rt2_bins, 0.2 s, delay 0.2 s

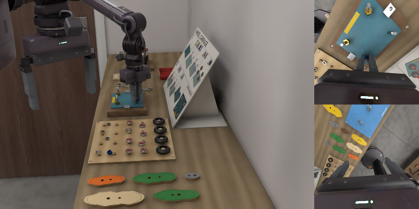R 373 -261 312, 0 0 -100, -74 -68 0, 110. L 442 377 44, 0 0 -100, 76 66 0, 13. Base. Camera 589 -914 571, -5 92 -39, 100 4 -2

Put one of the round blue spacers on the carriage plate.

0 128 128 128 128 128 128 0 127 128 127 128 128 128 237 128 128 128
